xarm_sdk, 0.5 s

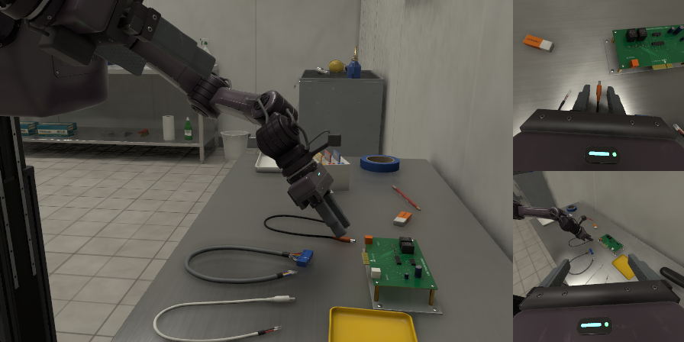R 446 -347 1174, 49 71 -50, 84 -54 4, 110. L 627 33 851, 61 -9 -79, -14 -99 0, 32. Camera 640 -813 1201, -20 94 -28, 98 20 0
right.set_servo_cartesian([446.0, -347.4, 1173.6, 175.1, -59.7, 61.4])
right.set_gripper_position(850)
left.set_servo_cartesian([627.4, 32.8, 850.9, -179.6, -37.8, -8.5])
left.set_gripper_position(244)

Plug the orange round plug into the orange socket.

right.set_servo_cartesian([445.9, -347.3, 1173.6, 174.9, -59.7, 61.5])
left.set_servo_cartesian([632.8, 32.3, 836.6, -179.7, -37.9, -8.5])
